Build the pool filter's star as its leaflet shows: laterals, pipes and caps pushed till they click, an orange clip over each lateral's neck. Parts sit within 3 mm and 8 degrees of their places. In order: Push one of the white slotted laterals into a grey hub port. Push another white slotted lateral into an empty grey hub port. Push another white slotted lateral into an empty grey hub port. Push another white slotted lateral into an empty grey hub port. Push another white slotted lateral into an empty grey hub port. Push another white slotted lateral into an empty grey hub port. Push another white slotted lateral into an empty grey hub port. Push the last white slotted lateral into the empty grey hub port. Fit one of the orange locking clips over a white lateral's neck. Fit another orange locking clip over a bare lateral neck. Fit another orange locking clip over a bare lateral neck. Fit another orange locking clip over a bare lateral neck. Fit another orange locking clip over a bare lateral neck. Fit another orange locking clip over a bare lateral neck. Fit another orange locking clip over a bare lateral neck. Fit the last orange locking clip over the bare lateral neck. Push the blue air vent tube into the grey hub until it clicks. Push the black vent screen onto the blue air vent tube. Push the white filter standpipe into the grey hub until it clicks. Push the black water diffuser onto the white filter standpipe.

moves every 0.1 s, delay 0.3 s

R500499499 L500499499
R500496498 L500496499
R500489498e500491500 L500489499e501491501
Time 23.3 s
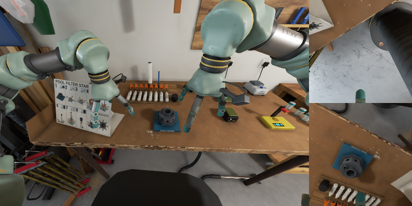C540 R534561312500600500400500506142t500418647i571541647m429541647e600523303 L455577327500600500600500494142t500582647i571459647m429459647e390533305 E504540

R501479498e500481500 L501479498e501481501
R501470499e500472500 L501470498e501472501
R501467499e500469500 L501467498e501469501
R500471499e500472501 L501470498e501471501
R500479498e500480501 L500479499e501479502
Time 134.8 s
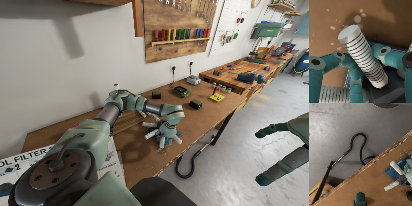C536 R574562278500600500421500561142t500418647i571541647m429541647e624524233 L513639344483598504403483515018t500525647i507488641m496488640e454571354 E538536

Lt500503500i510498503m488497503
Lt500502499i513498504m486498504
Lt500498500i511499504m488499505
L500491498t500503500i512497503m487498504
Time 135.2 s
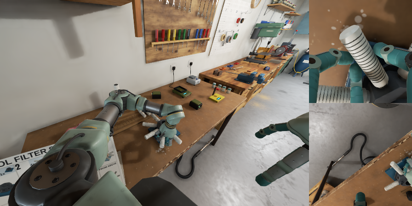C536 R574562278500600500421500561142t500418647i571541647m429541647e623524233 L513639344483598504403483515027t500530647i512487642m490487641e454571354 E538536

L501480497
L502468496m493498501
L503461496t500502499
L503458496i501500500
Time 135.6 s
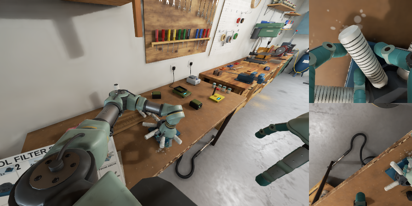C536 R574562278500600500421500561142t500418647i571541647m429541647e624524233 L513639344483598504403483515045t500531647i526484646m475484646e454571354 E538536

L503457497m500499500
L503464498m501500500
hold
Lm500501500
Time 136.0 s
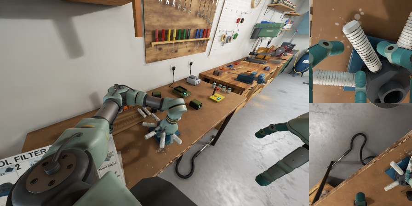C536 R574562278500600500421500561142t500418647i571541647m429541647e624524233 L513628343483599504403483515052t500534646i530483647m470483647e454566355 E538536

hold
hold
hold
B501501498
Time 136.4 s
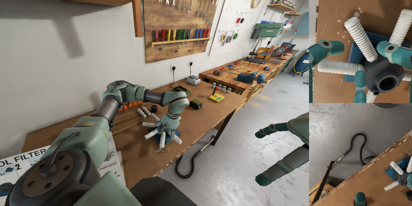C536 R574562278500600500421500561142t500418647i571541647m429541647e623524233 L514621343483599504403483515052t500534646i530483647m471483647e455560355 E538536

B508505487
B520512470
L500499501 B532518453
B537521446
B534519450
